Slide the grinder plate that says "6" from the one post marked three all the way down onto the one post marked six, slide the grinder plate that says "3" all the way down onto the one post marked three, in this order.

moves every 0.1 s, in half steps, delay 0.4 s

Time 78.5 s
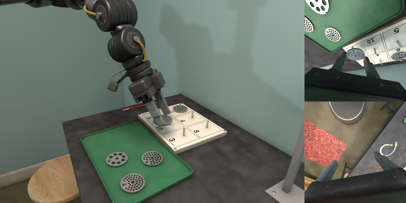C524 R478536243500600500529500596110e438445197 L510570376543589487529500596053e436482420

L528518501
L513514502
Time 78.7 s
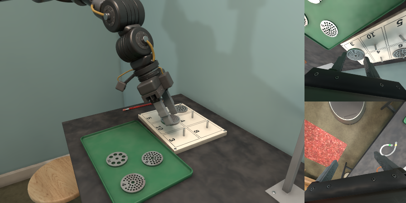C524 R477536243500600500529500596110e438445197 L516570376543589487529500596053e443477416

L503508500
hold
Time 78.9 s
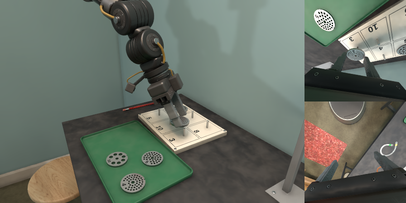C524 R478536243500600500530500596110e438445197 L522573376543589487530500596053e447475413

hold
hold
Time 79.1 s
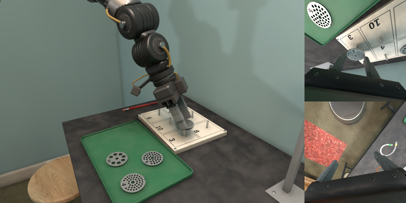C524 R478536243500600500529500596110e438445197 L523574376543589487529500596053e449476411

hold
hold
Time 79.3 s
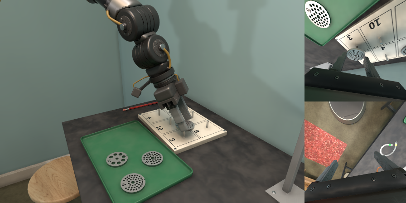C524 R478536243500600500529500596110e438445197 L523575376543589487530500596053e450476411

hold
L499502501
L497506503
L496508501
L497508500
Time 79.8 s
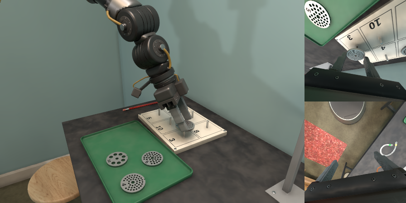C524 R478536243500600500529500596110e438445197 L523575376543589487530500596053e450476411

L499506499
L501506499
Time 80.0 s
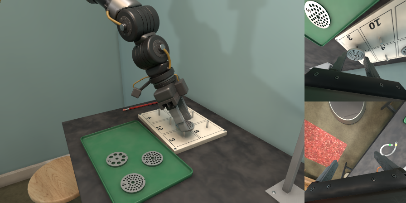C524 R478536243500600500529500596110e438445197 L523576376543589487530500596053e450476412

L501506499
L500506500
